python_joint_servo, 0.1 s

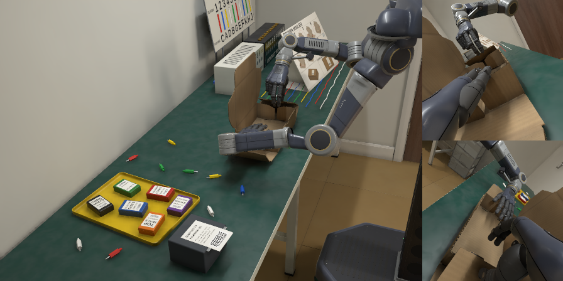R joints 38 48 -65 80 81 -80 -62, 479 -73 104, 0 11 -99, 0 99 11, 50, tips 15 14 125, 24 80 126, 6 78 126, -10 40 66, -21 39 59. L joints 41 41 -52 45 95 -91 -98, 478 171 8, -11 -45 -89, -8 89 -44, 28, tips 53 -105 74, 27 -143 97, 5 -153 102, -17 -145 97, -39 -122 86. Torso joints 592. Base. Camera -7 1482 858, 40 -77 -50, -90 -43 -5
right.servo_j([0.658, 0.831, -1.128, 1.399, 1.414, -1.394, -1.081])
right.gripper.move(0.050)
right.move_thumb(0.015, 0.014, 0.125)
right.move_index(0.024, 0.080, 0.126)
right.move_middle(0.006, 0.078, 0.126)
right.move_ring(-0.010, 0.040, 0.066)
right.move_little(-0.021, 0.039, 0.059)
left.servo_j([0.714, 0.717, -0.909, 0.780, 1.657, -1.587, -1.712])
left.gripper.move(0.028)
left.move_thumb(0.053, -0.105, 0.074)
left.move_index(0.027, -0.143, 0.097)
left.move_middle(0.005, -0.153, 0.102)
left.move_ring(-0.017, -0.145, 0.097)
left.move_little(-0.039, -0.122, 0.086)
torso.move(0.592)
base.move(0.000, 0.000, 0.000)

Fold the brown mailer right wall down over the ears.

right.servo_j([0.648, 0.846, -1.142, 1.401, 1.387, -1.402, -1.054])
right.gripper.move(0.062)
right.move_thumb(0.015, 0.005, 0.124)
right.move_index(0.024, 0.082, 0.126)
right.move_middle(0.006, 0.082, 0.125)
right.move_little(-0.021, 0.039, 0.060)
left.servo_j([0.702, 0.720, -0.912, 0.757, 1.654, -1.586, -1.708])
left.gripper.move(0.029)
left.move_thumb(0.050, -0.105, 0.075)
left.move_ring(-0.017, -0.145, 0.098)
left.move_little(-0.040, -0.121, 0.087)
